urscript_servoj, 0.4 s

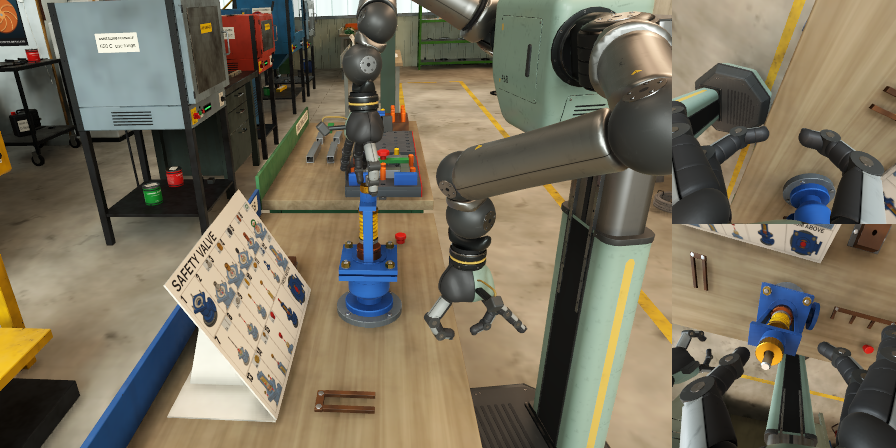R joints 122 3 -117 104 -53 24 -86, 456 56 1081, -1 8 -100, 14 -99 -8, 80, tips 0 -50 145, 23 102 129, 0 47 147, -23 102 130. L joints 79 71 -112 129 -67 -23 -27, 323 323 875, 0 0 -100, 99 16 0, 30, tips 0 25 129, 23 -102 129, 0 -23 131, -23 -102 129. Torso joints 820. Base. Camera 586 1058 1434, -6 -91 -40, -100 8 -4
servoj([2.1234, 0.0520, -2.0479, 1.8069, -0.9287, 0.4276, -1.5049]) # right
rq_move(94) # right
set_thumb([0.000, -0.050, 0.145]) # right
set_index([0.023, 0.102, 0.129]) # right
set_middle([0.000, 0.047, 0.147]) # right
set_ring([-0.023, 0.102, 0.130]) # right
servoj([1.3801, 1.2387, -1.9476, 2.2551, -1.1615, -0.3929, -0.4671]) # left
rq_move(193) # left
set_thumb([0.000, 0.025, 0.129]) # left
set_index([0.023, -0.102, 0.129]) # left
set_middle([0.000, -0.023, 0.131]) # left
set_ring([-0.023, -0.102, 0.129]) # left
set_torso([0.820])
set_base([0.000, 0.000, 0.0000])

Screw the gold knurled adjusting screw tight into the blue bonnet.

servoj([2.1311, -0.0545, -2.0451, 1.7398, -0.9757, 0.4617, -1.4829]) # right
rq_move(93) # right
set_thumb([0.000, -0.049, 0.145]) # right
set_middle([0.000, 0.048, 0.147]) # right
set_ring([-0.023, 0.103, 0.129]) # right
servoj([1.3795, 1.2421, -1.9480, 2.2542, -1.1590, -0.3924, -0.4721]) # left
set_ring([-0.023, -0.103, 0.129]) # left
set_base([0.000, 0.000, 0.0002])
